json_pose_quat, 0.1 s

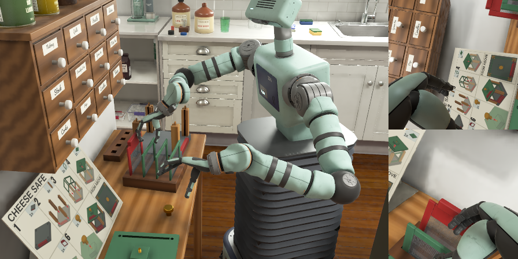R 568 -4 896, 15 31 -94, 90 -43 0, 42, tips 13 12 105, 18 67 105, 4 66 105. L 543 351 939, 69 16 -71, -64 58 -50, 81, tips 13 10 103, 18 -89 104, 3 -90 105. Base. Camera 712 1263 1583, -22 -86 -45, -97 24 0
{"right": {"position": [0.568, -0.004, 0.896], "rotation": [0.091, -0.833, -0.526, -0.148], "gripper": 0.042, "thumb": [0.013, 0.012, 0.105], "index": [0.018, 0.067, 0.105], "middle": [0.004, 0.066, 0.105]}, "left": {"position": [0.543, 0.351, 0.939], "rotation": [0.369, -0.444, 0.809, -0.106], "gripper": 0.081, "thumb": [0.013, 0.010, 0.103], "index": [0.018, -0.089, 0.104], "middle": [0.003, -0.090, 0.105]}, "base": [0.000, 0.000, 0.000]}

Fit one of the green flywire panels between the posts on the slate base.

{"right": {"position": [0.568, -0.005, 0.896], "rotation": [0.092, -0.832, -0.526, -0.149], "gripper": 0.043, "middle": [0.003, 0.067, 0.106]}, "left": {"middle": [0.003, -0.089, 0.105]}}
